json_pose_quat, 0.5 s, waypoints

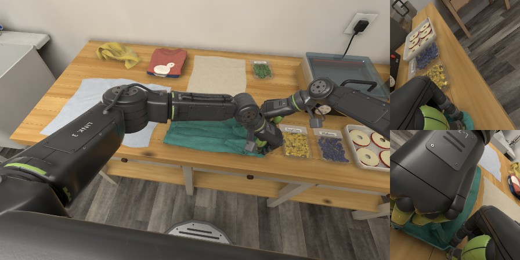R 527 -194 858, 0 1 -100, 8 100 1, 0, tips 14 42 124, 16 56 125, 6 44 64, -10 41 57, -22 41 52. L 423 -182 859, -1 -1 -100, -3 100 -1, 0, tips 15 -37 125, 17 -50 125, 6 -45 63, -10 -42 56, -22 -42 51. Base. Head 8 56. Camera 106 8 1427, 55 8 -83, 14 -99 0
{"right": {"position": [0.527, -0.194, 0.858], "rotation": [0.001, 0.041, 0.999, 0.003], "gripper": 0.000, "thumb": [0.014, 0.042, 0.124], "index": [0.016, 0.056, 0.125], "middle": [0.006, 0.044, 0.064], "ring": [-0.010, 0.041, 0.057], "little": [-0.022, 0.041, 0.052]}, "left": {"position": [0.423, -0.182, 0.859], "rotation": [0.006, 0.013, -1.000, 0.003], "gripper": 0.000, "thumb": [0.015, -0.037, 0.125], "index": [0.017, -0.050, 0.125], "middle": [0.006, -0.045, 0.063], "ring": [-0.010, -0.042, 0.056], "little": [-0.022, -0.042, 0.051]}, "base": [0.000, 0.000, 0.000], "head": [0.141, 0.977]}

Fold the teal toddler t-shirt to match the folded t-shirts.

{"right": {"position": [0.530, -0.179, 0.893], "rotation": [-0.001, 0.041, 0.999, -0.002], "thumb": [0.022, 0.084, 0.098], "index": [0.025, 0.017, 0.099], "middle": [0.006, 0.045, 0.063], "ring": [-0.011, 0.043, 0.056], "little": [-0.021, 0.041, 0.051]}, "left": {"position": [0.421, -0.167, 0.894], "rotation": [0.007, 0.013, -1.000, 0.004], "thumb": [0.022, -0.081, 0.098], "index": [0.026, -0.008, 0.095], "middle": [0.007, -0.044, 0.064], "little": [-0.022, -0.041, 0.051]}, "head": [0.139, 0.976]}
